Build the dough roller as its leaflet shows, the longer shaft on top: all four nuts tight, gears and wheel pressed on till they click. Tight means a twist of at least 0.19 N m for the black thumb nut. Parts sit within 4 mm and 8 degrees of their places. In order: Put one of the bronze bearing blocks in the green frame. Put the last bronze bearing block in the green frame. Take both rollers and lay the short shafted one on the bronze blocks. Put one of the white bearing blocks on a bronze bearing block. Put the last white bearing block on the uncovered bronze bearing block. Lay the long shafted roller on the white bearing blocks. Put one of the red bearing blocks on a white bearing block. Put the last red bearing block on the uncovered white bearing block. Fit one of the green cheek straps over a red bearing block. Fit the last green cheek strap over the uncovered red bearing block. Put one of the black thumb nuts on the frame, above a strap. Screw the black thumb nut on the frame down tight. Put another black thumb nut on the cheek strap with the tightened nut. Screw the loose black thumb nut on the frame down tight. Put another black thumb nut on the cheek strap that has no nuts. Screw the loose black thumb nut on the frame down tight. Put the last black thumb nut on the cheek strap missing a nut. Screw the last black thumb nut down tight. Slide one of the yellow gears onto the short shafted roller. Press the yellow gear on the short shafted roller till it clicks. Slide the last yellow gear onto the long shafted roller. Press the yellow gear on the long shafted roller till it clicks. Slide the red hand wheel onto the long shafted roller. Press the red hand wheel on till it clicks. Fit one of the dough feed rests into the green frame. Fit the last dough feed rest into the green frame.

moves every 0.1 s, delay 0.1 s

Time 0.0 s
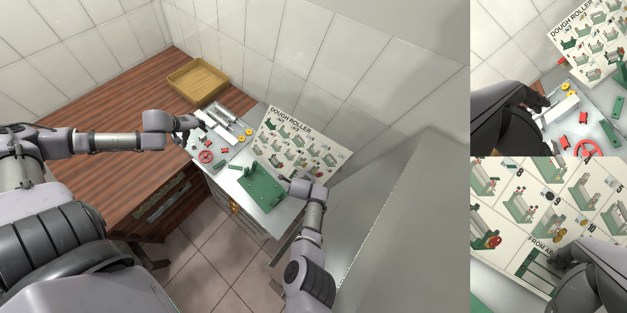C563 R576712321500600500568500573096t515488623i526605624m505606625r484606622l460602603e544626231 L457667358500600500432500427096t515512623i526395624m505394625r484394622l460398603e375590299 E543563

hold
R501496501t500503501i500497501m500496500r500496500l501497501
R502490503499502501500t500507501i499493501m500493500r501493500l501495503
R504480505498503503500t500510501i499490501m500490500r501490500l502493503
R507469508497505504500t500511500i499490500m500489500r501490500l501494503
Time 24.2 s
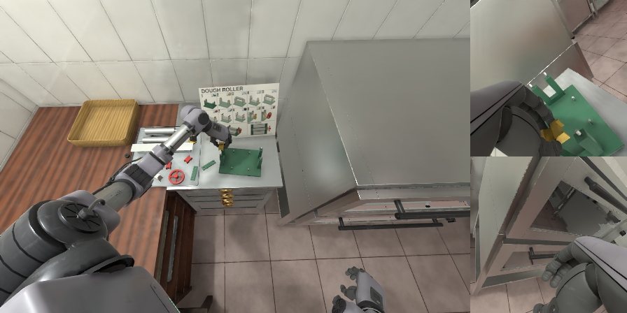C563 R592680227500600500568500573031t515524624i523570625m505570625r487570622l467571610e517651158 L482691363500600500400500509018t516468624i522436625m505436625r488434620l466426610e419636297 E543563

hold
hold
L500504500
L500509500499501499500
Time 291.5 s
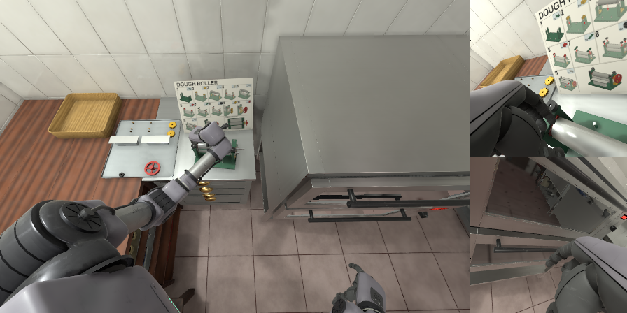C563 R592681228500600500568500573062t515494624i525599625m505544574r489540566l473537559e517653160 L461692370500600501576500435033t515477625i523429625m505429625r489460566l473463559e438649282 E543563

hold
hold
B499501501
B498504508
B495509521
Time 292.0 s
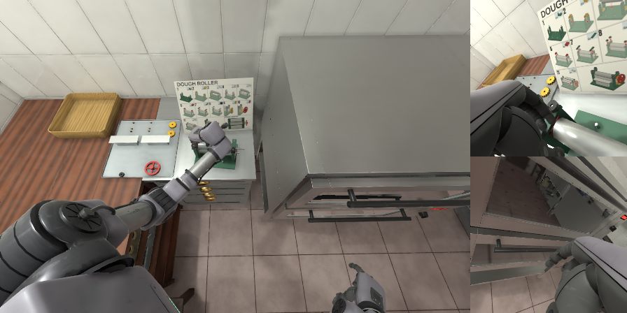C563 R592681229500600500568500573062t515494624i525599625m505544574r489540566l473537559e517653160 L461692370500600500577500436033t515477625i523429625m505429625r489460566l473463559e439649283 E543563

B490514535
B486520548
B484525559
B482527566
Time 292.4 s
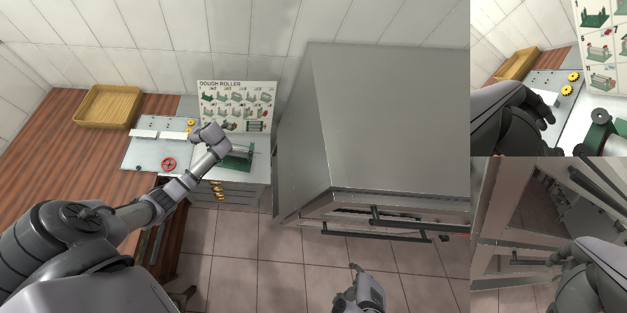C563 R592681230500600500566500575062t515494624i525599625m505544574r489540566l473537559e520653157 L457692367500600500578500438033t515477625i523429625m505429625r489460566l473463559e440649280 E543563

B479529572
B479529572
B480528569
B482527565
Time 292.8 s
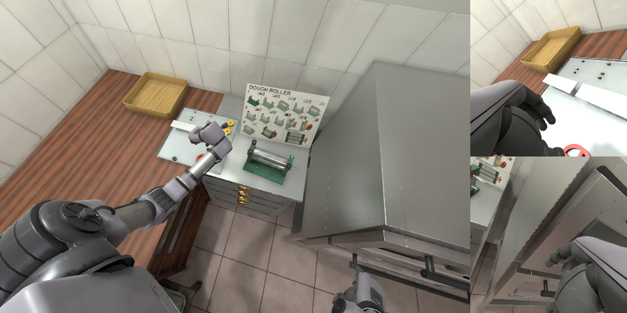C563 R589681227500600500567500574062t515494624i525599625m505544574r489540566l473537559e515653156 L456692367500600500577500437033t515477625i523429625m505429625r489460566l473463559e439649280 E543563

B484524557
B487519546
B491513533
B495507519
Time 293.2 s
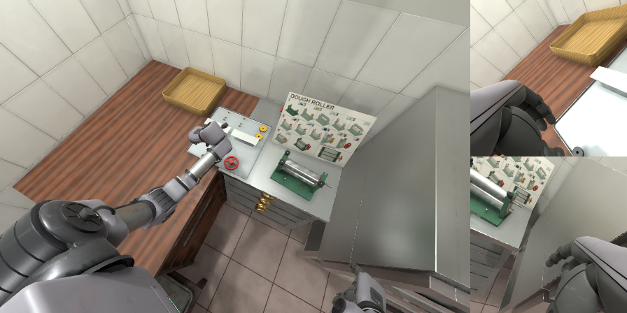C563 R591680228500600500568500573062t515494624i525599625m505544574r489540566l473537559e517652158 L459691368500600500577500436033t515477625i523429625m505429625r489460566l473463559e439648281 E543563

hold
hold
hold
hold
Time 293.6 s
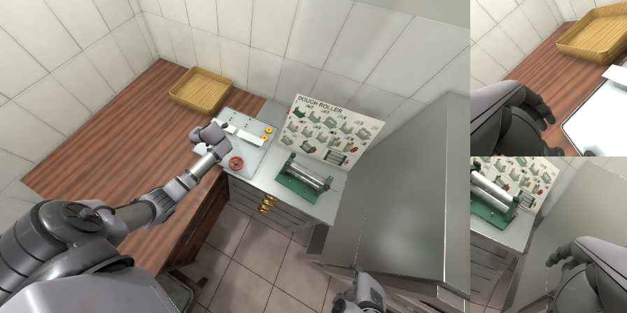C563 R593680226500600500569500572062t515494624i525599625m505544574r489540566l473537559e517652158 L462691368500600500576500435033t515477625i523429625m505429625r489460566l473463559e439648281 E543563

hold
hold
L501510501
L501522501
